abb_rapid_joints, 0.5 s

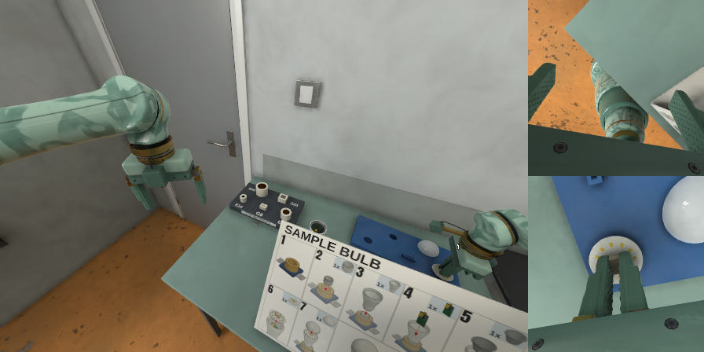R joints 71 92 -99 92 -108 67 -68, 306 -587 44, 0 0 -100, 75 -66 0, 8. L joints 108 36 -91 103 140 -116 106, 451 148 298, 0 0 -100, 0 -100 0, 110. Torso joints 388. Base. Camera 135 -13 589, 79 -11 -60, -14 -99 0
T_ROB_R: MoveAbsJ [71.1,92.2,-98.9,91.5,-108.2,67.2,-67.7], vmax, fine, tool0;
T_ROB_R: g_MoveTo 8.4;
T_ROB_L: MoveAbsJ [107.6,35.9,-90.7,102.6,140.3,-115.8,105.7], vmax, fine, tool0;
T_ROB_L: g_MoveTo 110.0;
Set_torso [388.4];
Set_base [0.0,0.0,0.0];

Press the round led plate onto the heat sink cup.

T_ROB_R: MoveAbsJ [73.5,91.3,-92.0,102.2,-117.2,79.6,-60.5], vmax, fine, tool0;
T_ROB_R: g_MoveTo 0.2;
T_ROB_L: MoveAbsJ [107.6,35.8,-90.7,102.5,140.3,-115.8,105.7], vmax, fine, tool0;
